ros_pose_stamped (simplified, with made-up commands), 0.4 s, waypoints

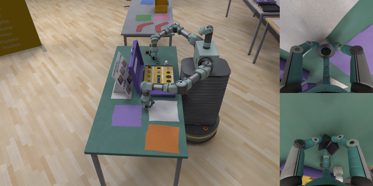R 507 -360 25, 0 0 -100, -100 -1 0, 30, tips 0 -21 145, 21 12 146, -21 12 146. L 564 454 27, 0 0 -100, 27 96 0, 46, tips 0 30 146, 28 -16 146, -27 -16 146. Base. Camera 485 1786 1354, 7 -75 -66, -100 -7 -4
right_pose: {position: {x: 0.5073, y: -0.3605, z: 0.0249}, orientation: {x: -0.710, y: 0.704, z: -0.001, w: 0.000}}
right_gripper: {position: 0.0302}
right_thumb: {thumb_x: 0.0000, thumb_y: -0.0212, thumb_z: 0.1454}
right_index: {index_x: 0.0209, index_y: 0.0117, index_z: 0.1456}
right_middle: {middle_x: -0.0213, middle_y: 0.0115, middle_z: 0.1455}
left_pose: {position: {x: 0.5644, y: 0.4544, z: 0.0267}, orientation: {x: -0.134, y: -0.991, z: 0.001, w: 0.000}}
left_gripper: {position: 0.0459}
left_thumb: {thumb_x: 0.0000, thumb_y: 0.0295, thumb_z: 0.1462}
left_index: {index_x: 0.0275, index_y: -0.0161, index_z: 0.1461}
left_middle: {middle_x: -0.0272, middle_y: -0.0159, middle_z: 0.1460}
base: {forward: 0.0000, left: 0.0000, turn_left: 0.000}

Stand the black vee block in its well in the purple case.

right_pose: {position: {x: 0.5053, y: -0.3527, z: 0.0889}, orientation: {x: -0.695, y: 0.719, z: -0.001, w: 0.001}}
right_gripper: {position: 0.0152}
right_thumb: {thumb_x: 0.0000, thumb_y: -0.0076, thumb_z: 0.1394}
right_index: {index_x: -0.0011, index_y: 0.0023, index_z: 0.1345}
right_middle: {middle_x: 0.0007, middle_y: 0.0032, middle_z: 0.1345}
left_pose: {position: {x: 0.5642, y: 0.4546, z: 0.0280}, orientation: {x: -0.134, y: -0.991, z: 0.001, w: 0.000}}
left_gripper: {position: 0.0312}
left_thumb: {thumb_x: 0.0000, thumb_y: 0.0111, thumb_z: 0.1393}
left_index: {index_x: 0.0063, index_y: -0.0034, index_z: 0.1366}
left_middle: {middle_x: -0.0063, middle_y: -0.0037, middle_z: 0.1366}
base: {forward: 0.0001, left: -0.0001, turn_left: 0.000}
